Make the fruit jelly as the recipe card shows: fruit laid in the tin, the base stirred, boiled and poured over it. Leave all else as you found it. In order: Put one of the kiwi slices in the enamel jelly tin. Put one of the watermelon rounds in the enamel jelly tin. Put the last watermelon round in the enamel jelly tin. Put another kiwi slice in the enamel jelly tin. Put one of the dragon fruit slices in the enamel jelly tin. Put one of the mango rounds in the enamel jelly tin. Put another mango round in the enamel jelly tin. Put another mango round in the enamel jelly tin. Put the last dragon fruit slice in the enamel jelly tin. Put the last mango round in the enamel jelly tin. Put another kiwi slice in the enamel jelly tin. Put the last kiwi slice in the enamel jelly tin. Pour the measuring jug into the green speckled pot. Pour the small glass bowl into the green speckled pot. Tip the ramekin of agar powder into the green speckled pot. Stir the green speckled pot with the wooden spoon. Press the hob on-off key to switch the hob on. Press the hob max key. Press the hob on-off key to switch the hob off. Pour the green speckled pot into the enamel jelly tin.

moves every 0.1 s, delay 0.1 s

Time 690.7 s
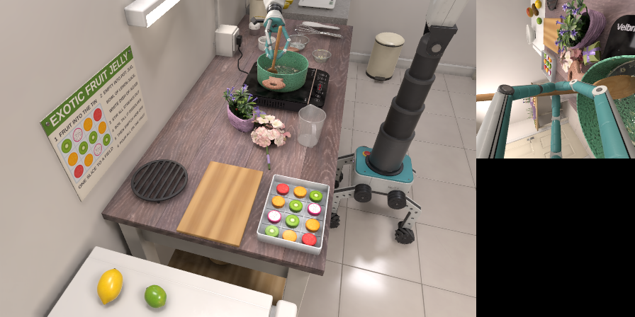C544 R537650541492540409553579531005t500494698i505501698m487509699e625618649

R552499496
R551499512e527513543
R542499528t500508497e528508545
R531499539e526504541
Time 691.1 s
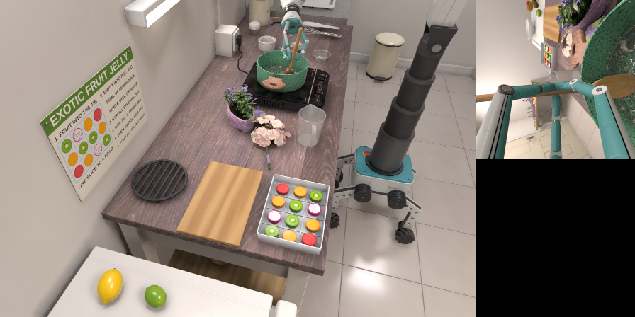C544 R554649544492540409553579530005t500494698i505501698m487509700e635623664

R513499546e521500532
R497499547
R478499538
R465500523
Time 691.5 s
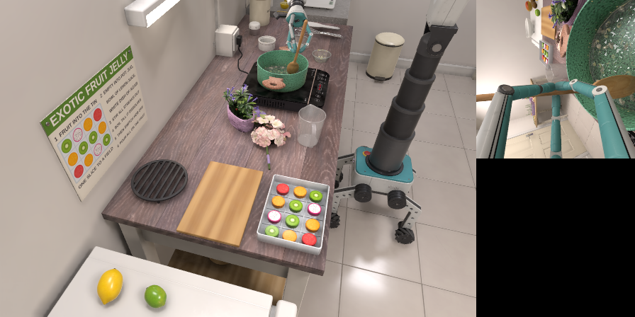C544 R555650560492540409554579530005t500494698i505501698m487509700e640623672

R461499500
R467499481
R484498470m514489494
R500499470
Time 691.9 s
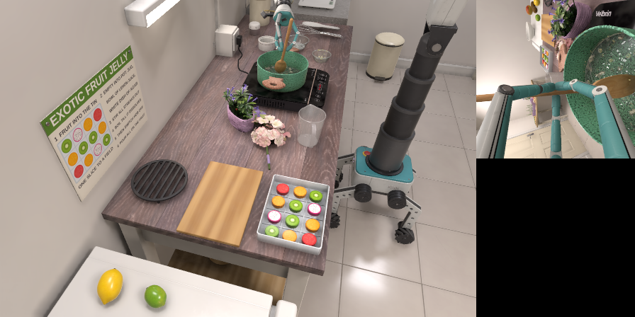C544 R543650557493540409554579530005t500494698i505501698m487509700e632620662

R507499480
hold
hold
R501499499
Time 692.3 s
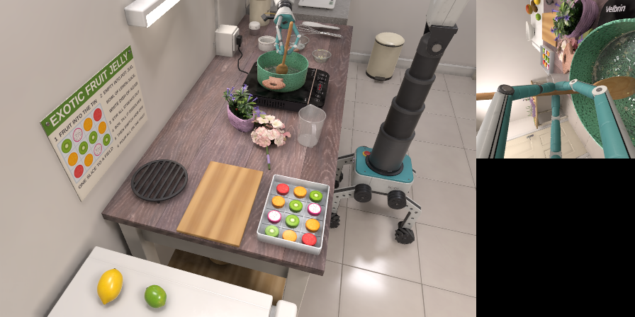C544 R545649552492540409554579530005t500494698i505501698m486508700e632621661

hold
hold
hold
hold
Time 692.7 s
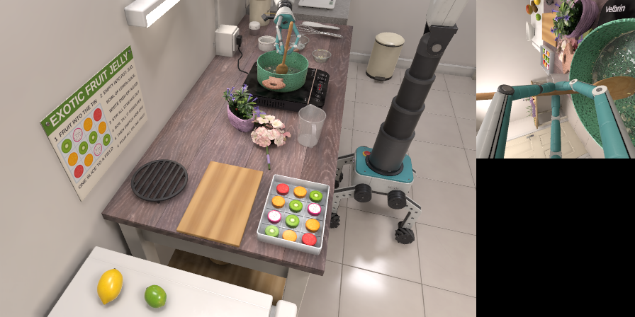C544 R545649552492540409554579530005t500494698i505501698m486508700e632621661

hold
hold
hold
hold
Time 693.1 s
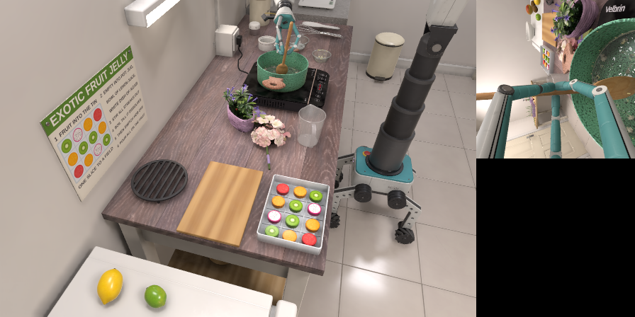C544 R545649552492540409554579530005t500494698i505501698m486508700e632621661

hold
hold
hold
hold
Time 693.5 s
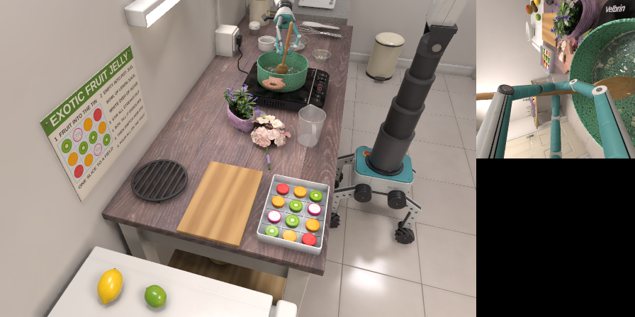C544 R545649552492540409554579530005t500494698i505501698m486508700e632621661

hold
hold
hold
hold
